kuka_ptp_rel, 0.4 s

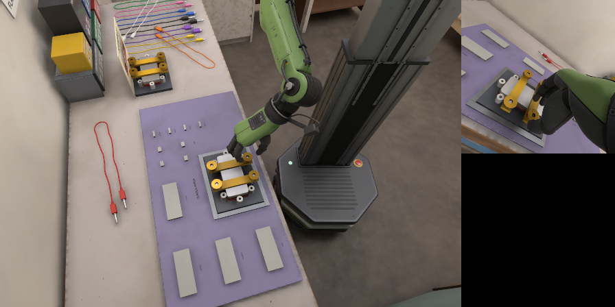R joints -30 44 109 -77 99, 278 -460 97, 0 -1 -100, 26 -96 1, 37, tips 15 21 125, 24 73 125, 7 73 125, -10 40 66. Torso joints 921. Base. Camera 651 -512 728, -51 0 -86, 0 100 1

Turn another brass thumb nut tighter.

PTP_REL {A1 -6.52, A2 5.29, A3 -0.01, A4 13.93, A5 -5.23}
GRIP(37.2)
